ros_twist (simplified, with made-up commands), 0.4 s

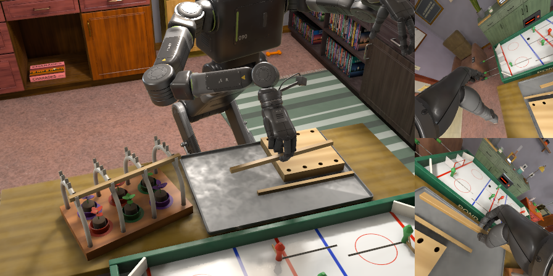R 574 -231 161, 1 0 -100, 98 -19 1, 9, tips 15 34 124, 24 58 125, 6 58 125, -10 42 56, -22 42 51. L 599 81 426, -1 0 -100, -100 0 1, 96, tips 15 12 123, 21 -106 124, 4 -106 125, -13 -107 122, -28 -104 102. Base. Camera 1406 -931 979, -71 40 -58, 50 87 -2

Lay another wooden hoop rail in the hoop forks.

right_twist: {linear: {x: -0.089, y: -0.214, z: 0.076}, angular: {x: 0.00, y: 0.01, z: 0.12}}
right_gripper: {position: 0.000}
right_thumb: {thumb_x: 0.000, thumb_y: 0.000, thumb_z: 0.000}
right_index: {index_x: 0.000, index_y: 0.000, index_z: 0.000}
right_middle: {middle_x: 0.000, middle_y: 0.000, middle_z: 0.000}
right_ring: {ring_x: 0.000, ring_y: 0.000, ring_z: 0.000}
right_little: {little_x: 0.000, little_y: 0.000, little_z: 0.000}
left_twist: {linear: {x: 0.000, y: -0.001, z: 0.000}, angular: {x: 0.00, y: 0.00, z: 0.00}}
left_gripper: {position: 0.096}
left_thumb: {thumb_x: 0.000, thumb_y: 0.000, thumb_z: 0.000}
left_index: {index_x: 0.000, index_y: 0.000, index_z: 0.000}
left_middle: {middle_x: 0.000, middle_y: 0.000, middle_z: 0.000}
left_ring: {ring_x: 0.000, ring_y: 0.000, ring_z: 0.000}
left_little: {little_x: 0.000, little_y: 0.000, little_z: 0.000}
cmd_vel: {linear: {x: 0.000, y: 0.000}, angular: {z: 0.000}}
